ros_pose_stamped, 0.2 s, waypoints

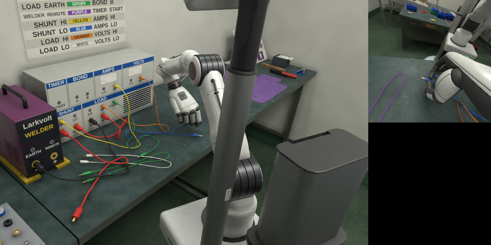R 591 -171 33, 1 -30 -95, -100 3 -2, 0, tips 25 54 154, 27 79 155, 9 64 89, -15 61 80, -31 59 72. Base. Camera -440 486 717, 75 -44 -49, -47 -88 8
pose: {position: {x: 0.5912, y: -0.1707, z: 0.0329}, orientation: {x: 0.687, y: -0.710, z: 0.115, w: 0.100}}
gripper: {position: 0.0000}
thumb: {thumb_x: 0.0252, thumb_y: 0.0544, thumb_z: 0.1536}
index: {index_x: 0.0273, index_y: 0.0794, index_z: 0.1555}
middle: {middle_x: 0.0091, middle_y: 0.0639, middle_z: 0.0888}
ring: {ring_x: -0.0146, ring_y: 0.0607, ring_z: 0.0795}
little: {little_x: -0.0313, little_y: 0.0594, little_z: 0.0721}
base: {forward: 0.0000, left: 0.0000, turn_left: 0.000}

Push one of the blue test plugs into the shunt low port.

pose: {position: {x: 0.6082, y: -0.1380, z: 0.0802}, orientation: {x: 0.759, y: -0.632, z: 0.133, w: 0.083}}
thumb: {thumb_x: 0.0277, thumb_y: 0.0760, thumb_z: 0.1413}
index: {index_x: 0.0301, index_y: 0.0589, index_z: 0.1429}
middle: {middle_x: 0.0091, middle_y: 0.0640, middle_z: 0.0888}
ring: {ring_x: -0.0149, ring_y: 0.0611, ring_z: 0.0791}
little: {little_x: -0.0305, little_y: 0.0589, little_z: 0.0725}
base: {forward: -0.0001, left: 0.0000, turn_left: 0.000}
